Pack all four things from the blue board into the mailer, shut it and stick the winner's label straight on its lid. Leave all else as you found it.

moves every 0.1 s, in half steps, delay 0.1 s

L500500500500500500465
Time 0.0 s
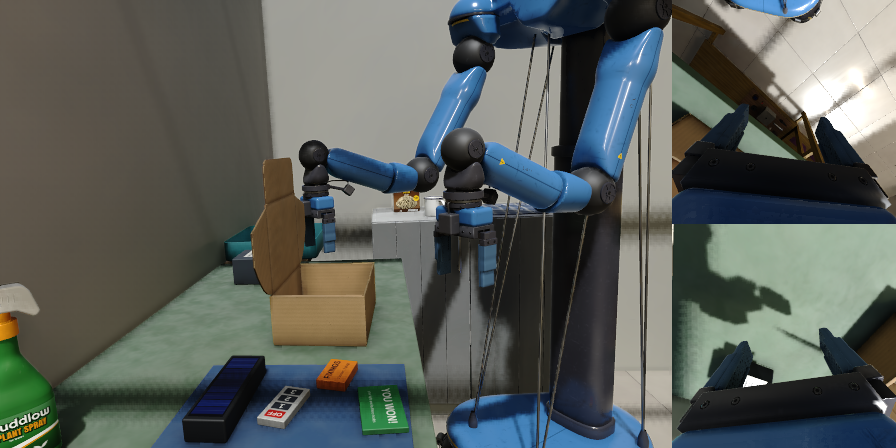C509 R485561536500600500550500413094e556520568 L554561454500600500550500413094e624527482

R500496497497498500500 L500500497499504502500
R499492494496494502500 L499502492499508502500
R499486492492486504500 L497504485499516504500
R497478485485480506500 L496508476497524507500
R497474482481476508500 L497508472495530506500
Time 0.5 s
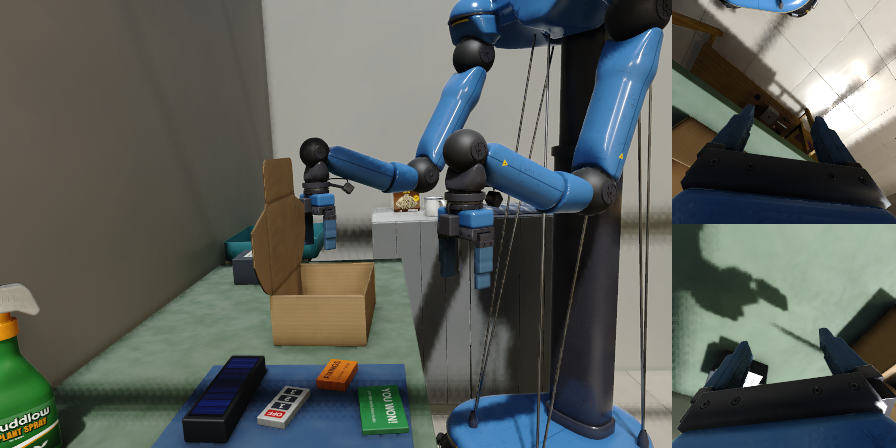C509 R485559534498600495557497418094e557520568 L553562451497600499542500409073e625527481

R496472479480474509500 L497508469496534505500
R496470479480472509500 L498506468496534505500
R498470478481472508500 L498504468496534505500
R498470478479472507500 L499502469498536503500
R498468478478472508500 L501502467499536502500
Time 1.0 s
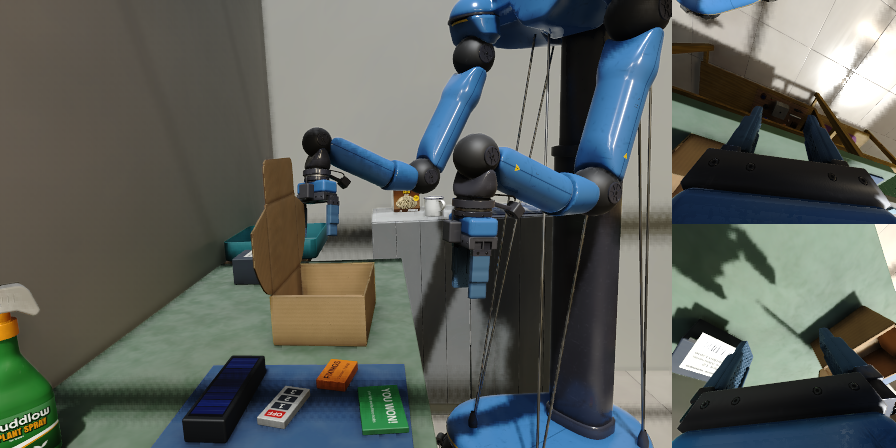C509 R484551528494597475576488437094e557521570 L552564442492600498510498401059e625527479

R499468479480472509500 L501502467498536499500
R499468479480472509500 L501500470498536499500
R498466480480474509500 L502500468498534499500
R499466479480474509500 L502498468498534499500
R499466479478472511500 L502498468498536499500
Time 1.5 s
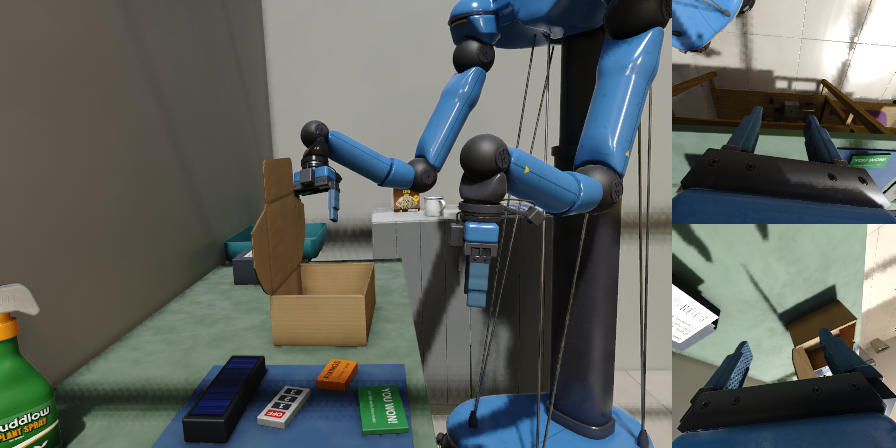C509 R483542522495589455591486462094e556521572 L552564433492600499476497403059e623526475

R501466480478472511500 L502498468498536499500
R501466480480474509500 L502498468497536498500
R502468478480474509500 L502498468497536498500
R503468480480472509500 L502498468500534497500
R502466481480472509500 L504498470500534497500
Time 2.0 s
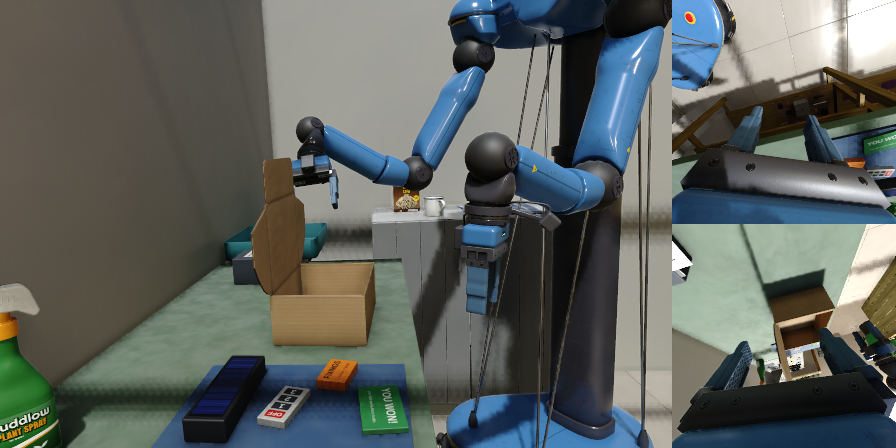C509 R483533516501578437599490490094e553519573 L553564424494600500444497417059e620523470

R501468483480474509500 L504496470498536499500
R503470484480476509500 L504496470497536498500
R503476487484480507500 L502498468498536496500
R502482491489486504500 L502498468500534497500
R501490496 L505496468498534499500
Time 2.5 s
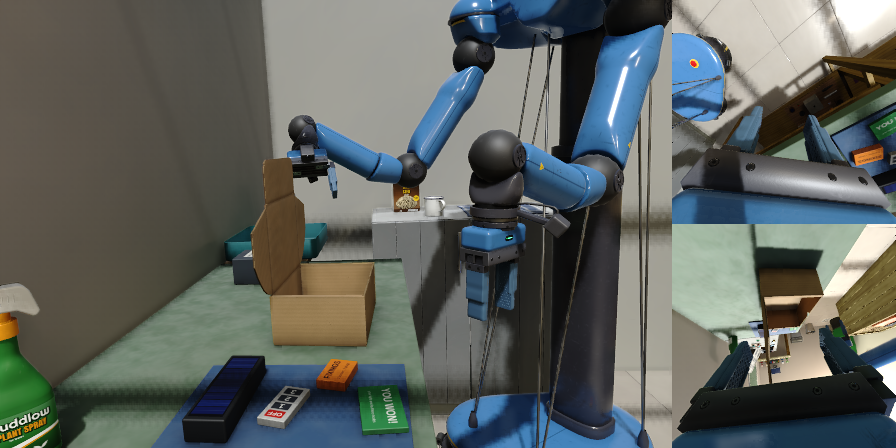C509 R484525512511567426599499514094e549517574 L554564415497600501419498442059e617520465

R501496498499498502500 L504496470498536499500
L504498470498534496500
L503496471498532496500
L502496478498526499500
L501498486500518500500
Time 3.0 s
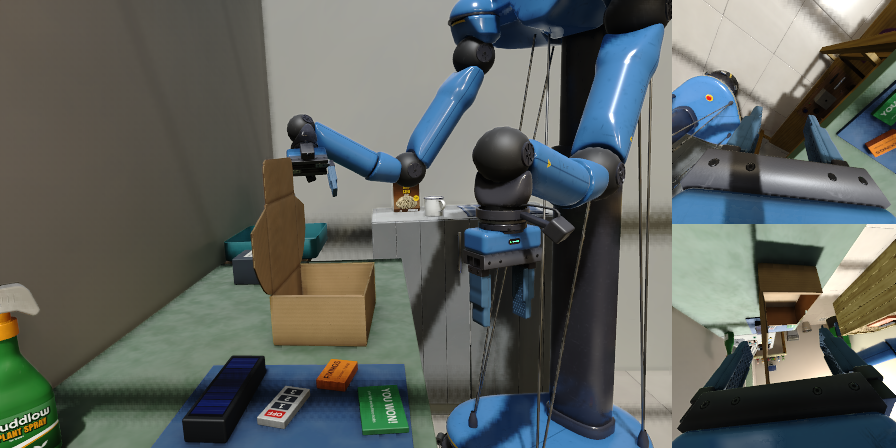C509 R484524512512566426599500516094e548516574 L554563407500600500404500470059e614517459

L502500491500510500500
hold
hold
hold
B501503498
B503509491
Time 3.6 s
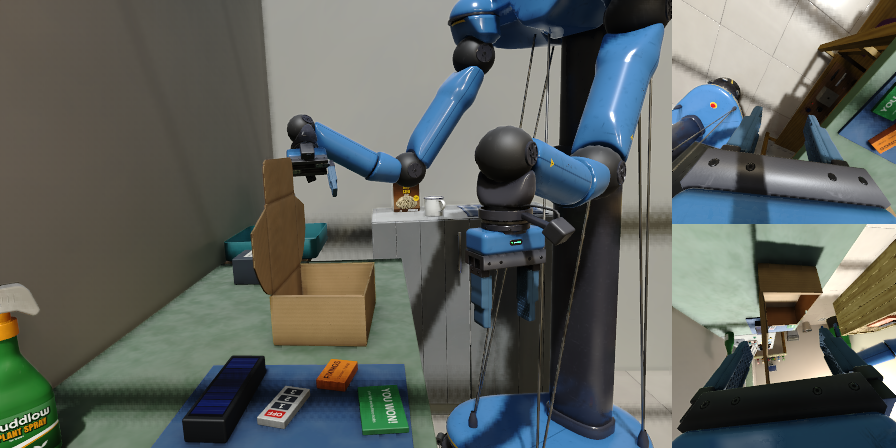C509 R484524512512566426599500516094e548516574 L555563406500600500403500477059e614516458

B507519482
B511528474
B514537467
B516544460
B519550454
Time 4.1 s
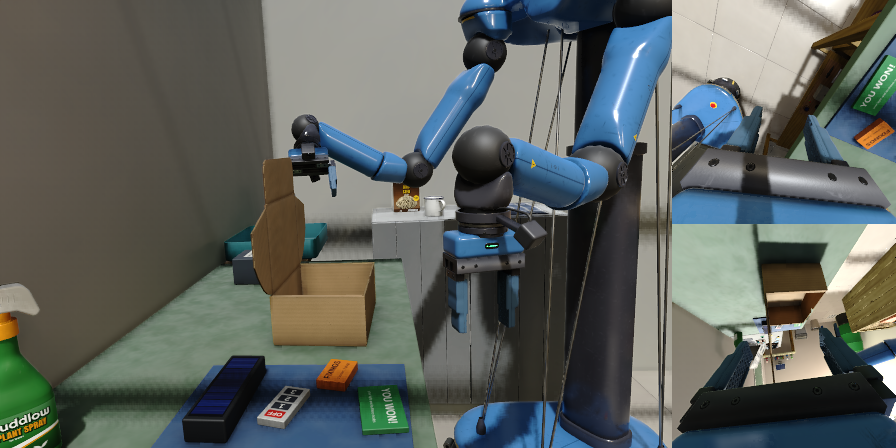C509 R483524512505566425600500506094e552516568 L544563400500600500401500486059e609516448

B522554450
B524557446
B525559443
B525561442
B524561443
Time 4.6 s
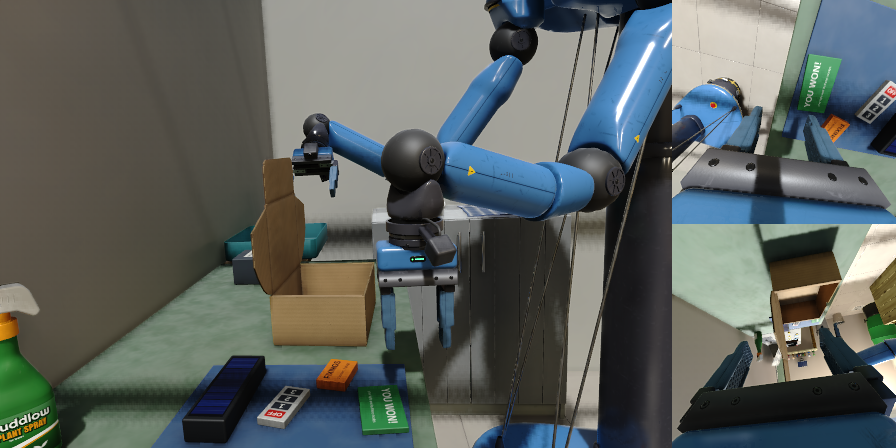C509 R482524511489566425599500486094e561516553 L518563389500600500400500506059e592516424

B523559445
B523556447
B521551451
B518546457
B515539464
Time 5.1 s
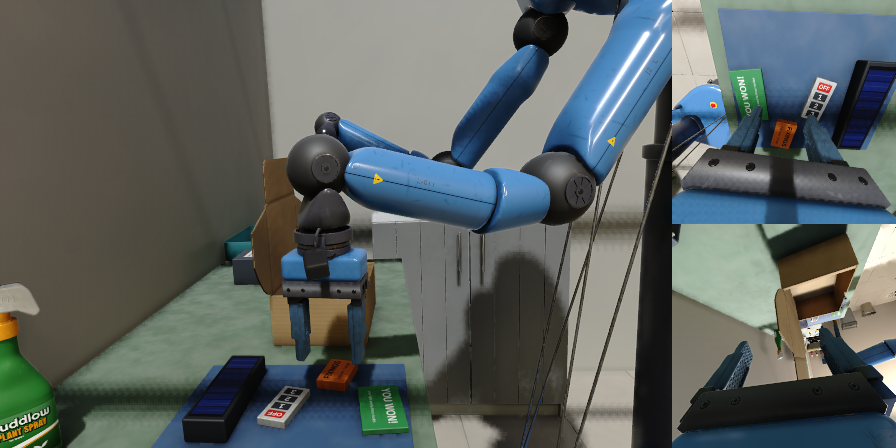C509 R480524511474566429594500466094e566516535 L491563384500600501404500527059e570516403

B512532470
B508523478
B505514486
B502505494
hold
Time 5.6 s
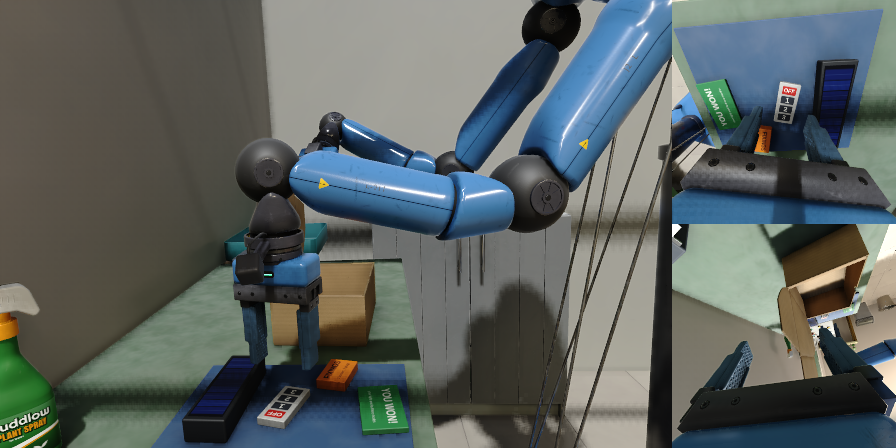C509 R479524511468566432591500458094e568516527 L479563383500600501406500535059e557516394

hold
hold
hold
hold
hold
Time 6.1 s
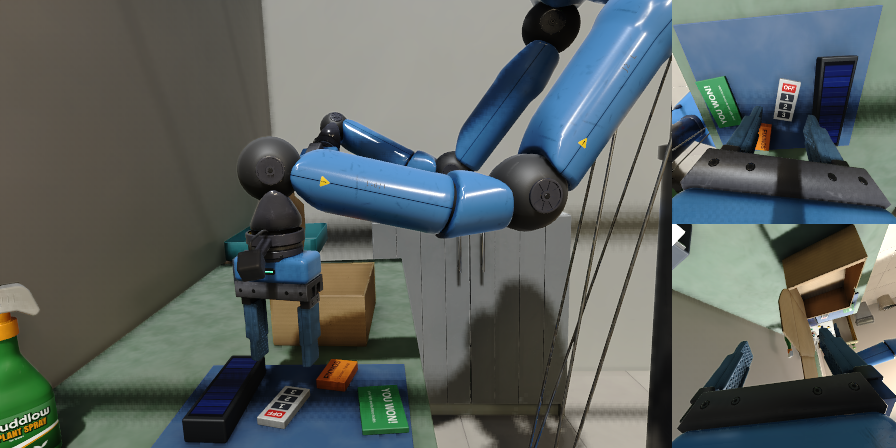C509 R480524512468566432591500458094e568516527 L479563384500600500406500535059e557516395

hold
hold
L500510500
L498524499
L495538496
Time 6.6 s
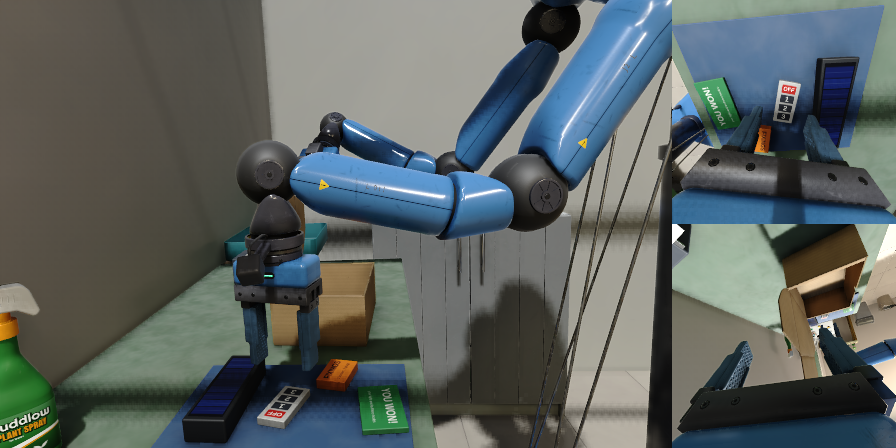C509 R480524512468566432591500458094e568516527 L479565384500600500406500535059e557516394

L495550496
L497552498
L498544499499498502473
L498530499
L500518500500500500500
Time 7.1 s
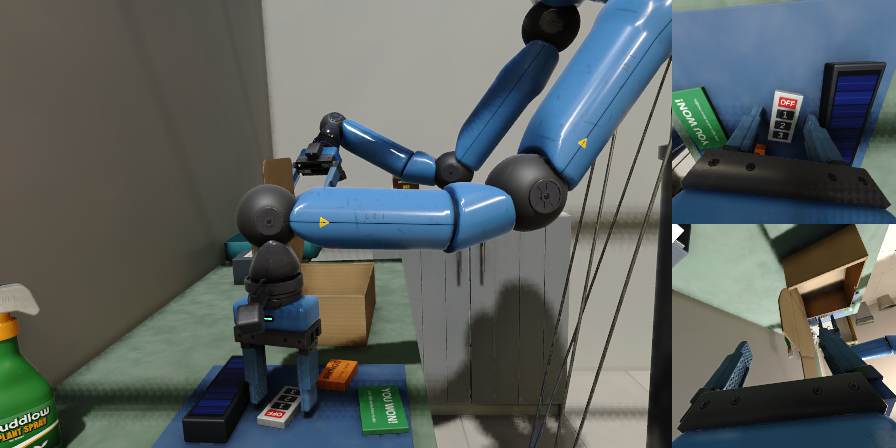C509 R480524511468566432591500458094e568516527 L478577383500600500406500534059e557516394

hold
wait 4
L501500498500500500496
hold
hold
hold
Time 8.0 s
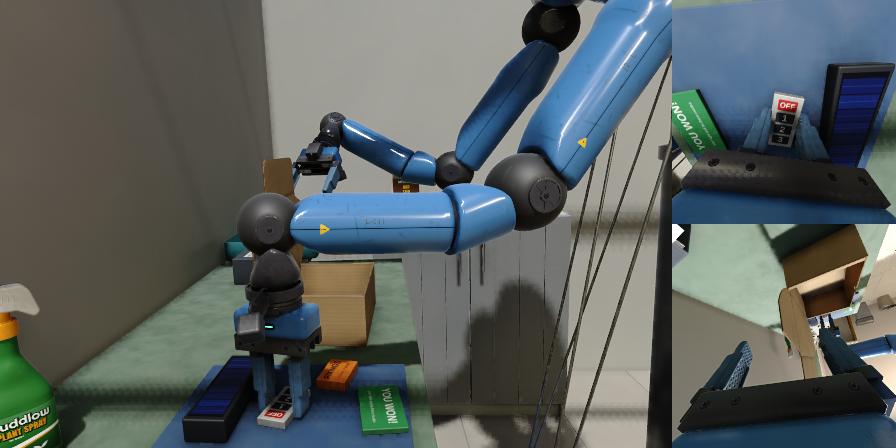C509 R480524511468566432591500458094e568516527 L478579383500600500406500534036e557516394

L501488506
L501476511
L503460528502498501500
L504446549502496504500
L506442569503494505500
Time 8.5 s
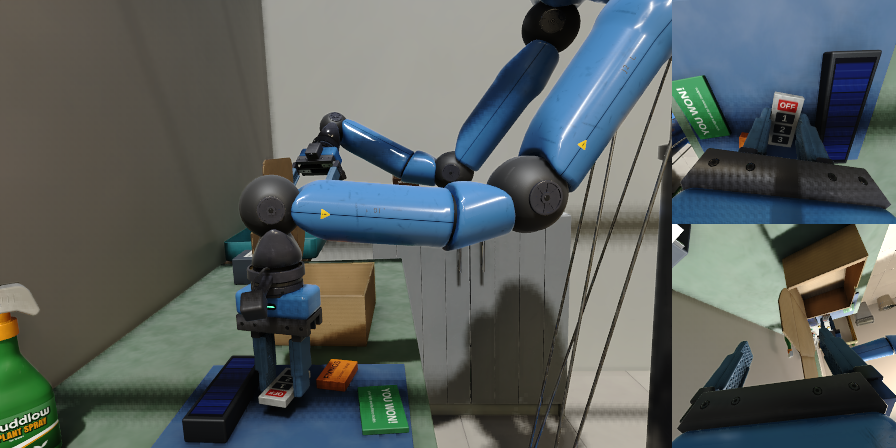C509 R480524511468566432591500458094e568516527 L478572388499600501406499533036e558517395

L509444584505494504500
L512450594503496502500
L512458597502496504500
L514464598503494505500
L517470601
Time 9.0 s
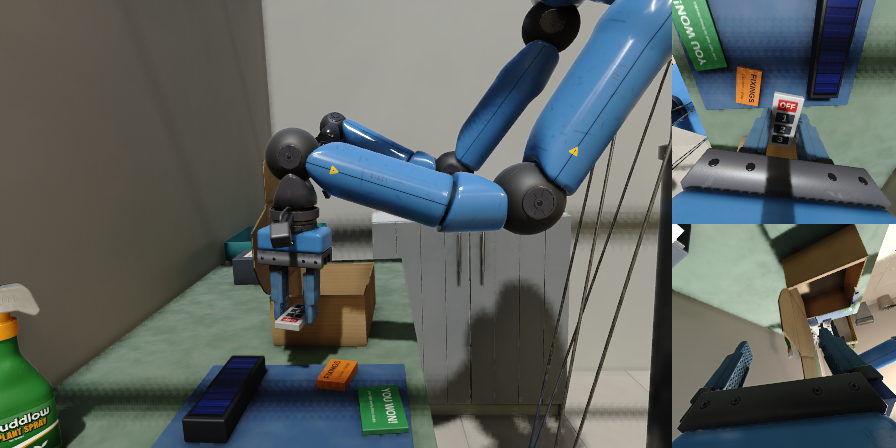C509 R480524511468566432591500458094e568516527 L481558412494600503404493528036e561519404

L518478602502496501500
L521484602502494501500
L524492601502494501500
L524502601500496500500
L527516598500496497500
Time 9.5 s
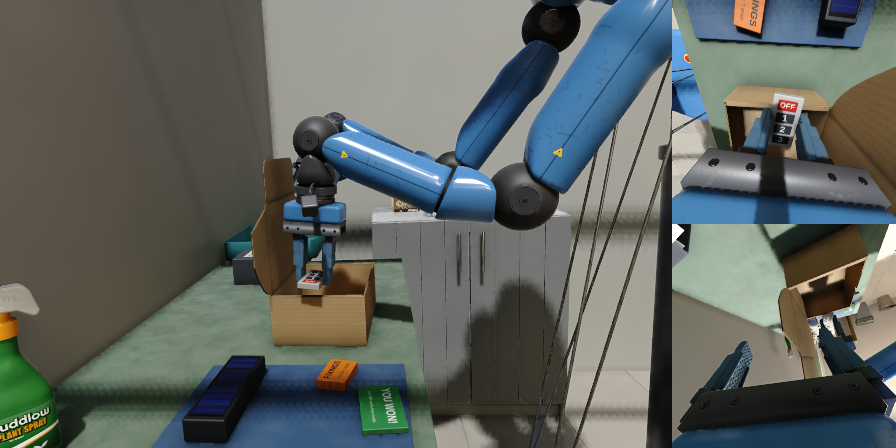C509 R480524511468566432591500458094e568516527 L487554441492600503403492523036e564520415

L532530595499496494500
L534544586499496494500
L532556579499494494500
L530564568499494494500
L526568554498494496500
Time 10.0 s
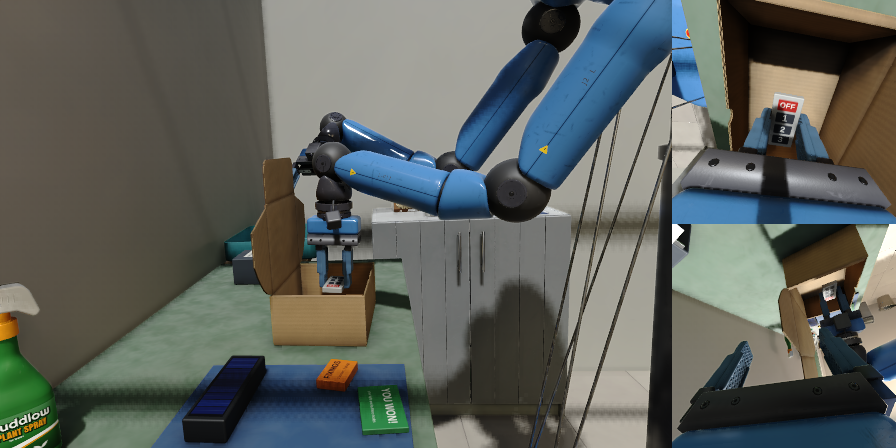C509 R480524511468566432591500458094e568516527 L496566465497600501402497519036e566518425

L517562537498496496500
L511550519500498497500
L507532508
L502516501500500500510
L500506500
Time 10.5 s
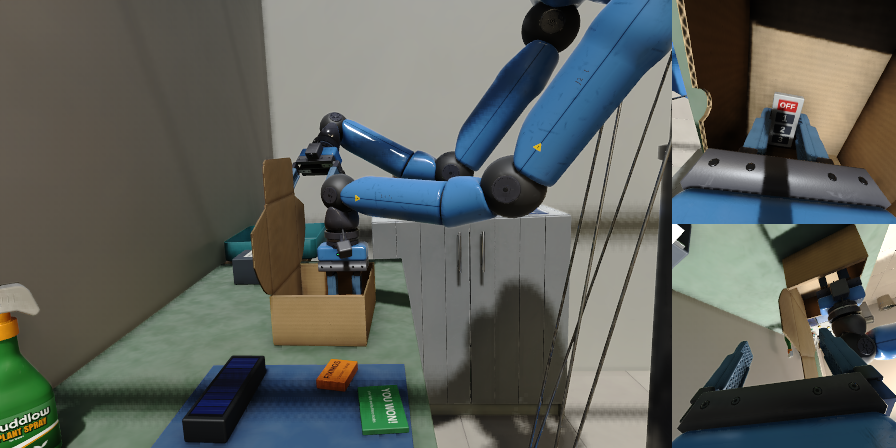C509 R480524511468566432591500458094e568516527 L499580472500600500401500516036e567517429

hold
hold
hold
hold
L498488496
L496472492
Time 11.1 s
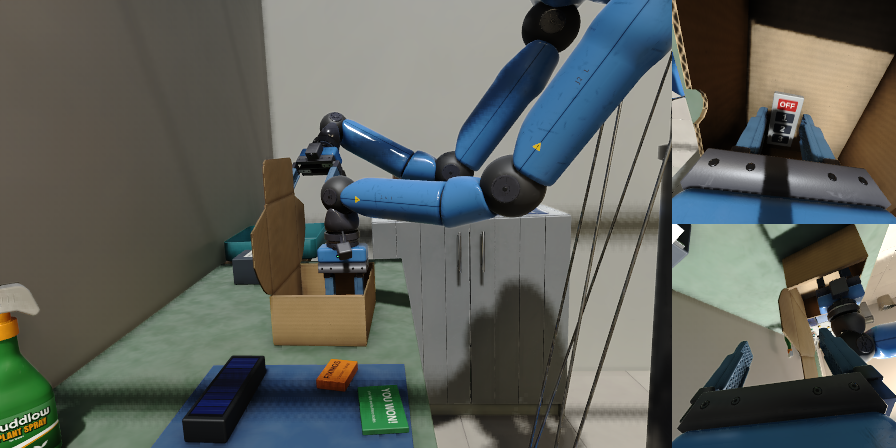C509 R480524511468566432591500458094e568516527 L499580473500600500401500516046e566517429

L493452477500502503500
L488438460502504507500
L483434441501504508500
L480434425500504510517
L480442413500506510500
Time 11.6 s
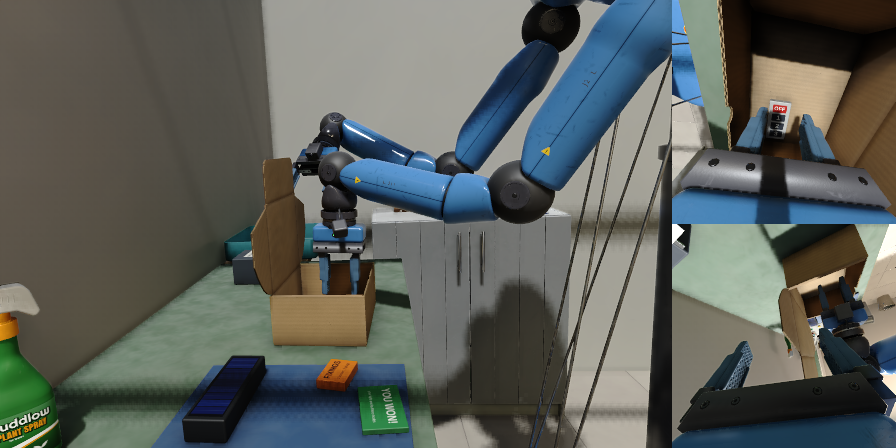C509 R480524511468566432591500458094e568516527 L496566464495600501402495519046e568520424

L481450408500506510500
L485464403501506508500
L490478400501506506500
L494496398499506502500
L500512398497506498500
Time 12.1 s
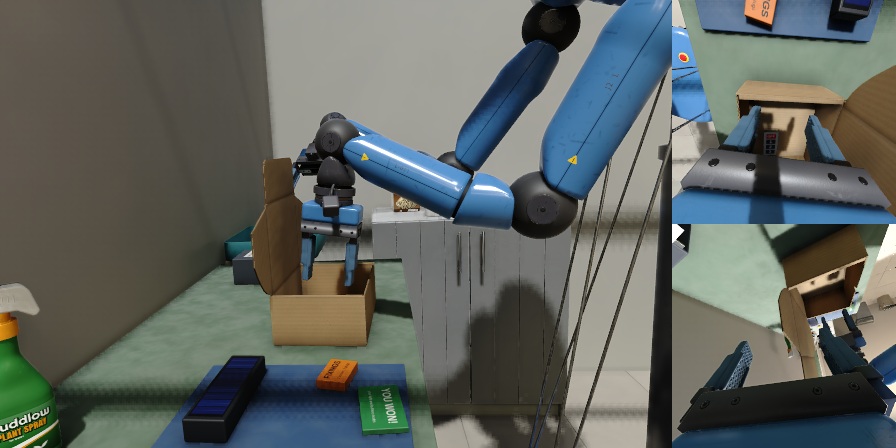C509 R480524511468566432591500458094e568516527 L492554438487599503404487524063e571523413

L506528400498506493500
L508540404498506490500
L510546411497504488500
L513544420496504486500
L510534439498502490500
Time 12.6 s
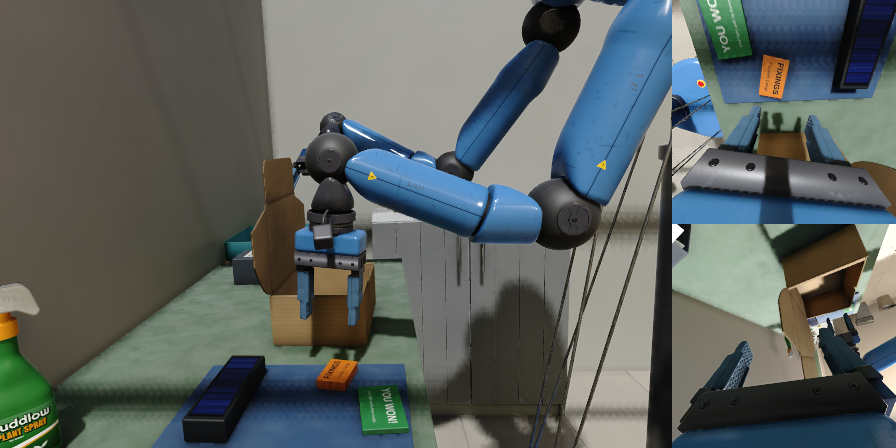C509 R480524511468566432591500458094e568516527 L493563411494600502405494529063e573525404

L506522461498500493500
L504510483
hold
L500498500
hold
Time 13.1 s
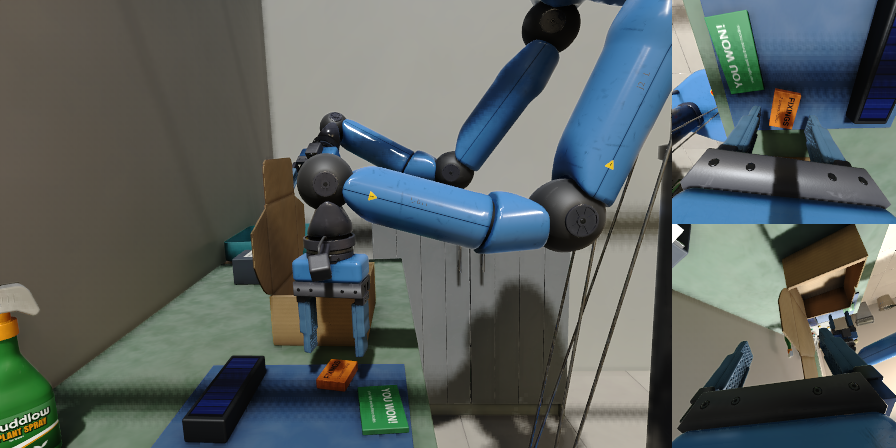C509 R480524511468566432591500458094e568516527 L495568401500600500405500531063e573525401

hold
hold
L502512501
L500524503500502500500
L502536504
L500542503500500500475
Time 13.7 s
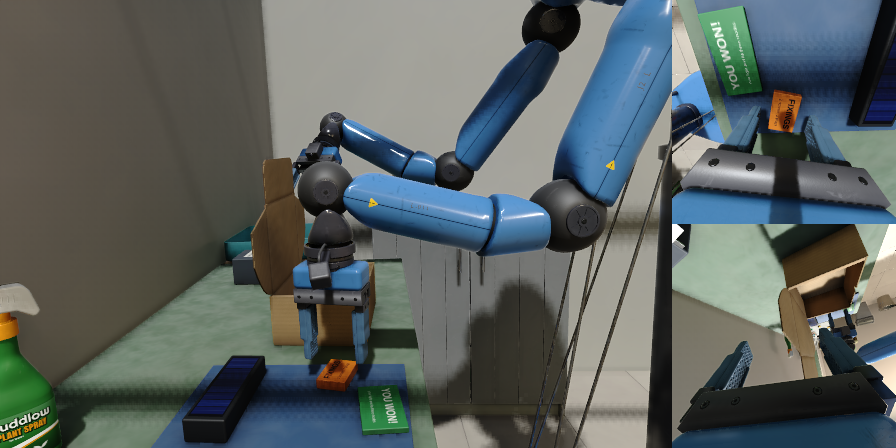C509 R480524511468566432591500458094e568516527 L494572401500600500405500531063e573525401

L502536501
L502522501
hold
L501502498
hold
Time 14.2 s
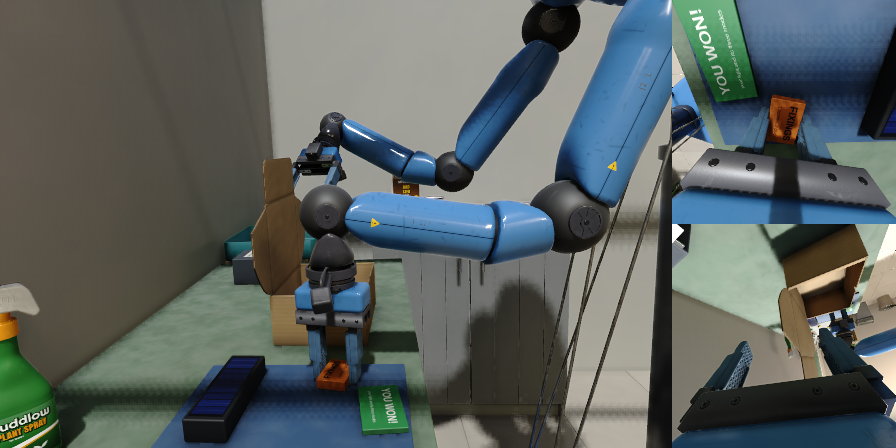C509 R480524511468566432591500458094e568516527 L495579402500600500405500531040e574526402

hold
L500500500500500500497
L500500500500500500497
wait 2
L500490503
L499478507500500503500
L495458519502498507500
L494442533504496508500
